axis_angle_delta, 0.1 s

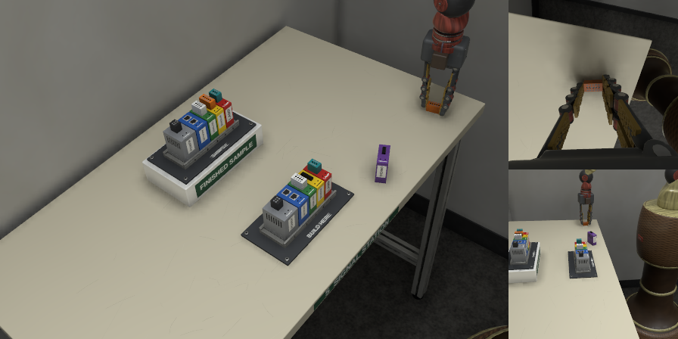R 487 -225 910, 0 0 -100, -100 -3 0, 33. Camera 245 895 1842, 40 -57 -72, -86 -50 -8

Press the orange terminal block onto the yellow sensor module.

position: 0.0 0.0 0.0; gripper: 2.5
